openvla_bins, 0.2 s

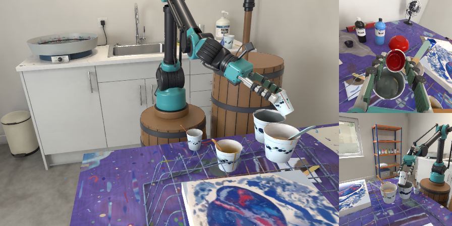R 315 -57 823, 70 59 -41, -67 33 -66, 44. Camera 651, -4 -91 -42

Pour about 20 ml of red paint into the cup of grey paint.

128 128 128 128 128 128 91
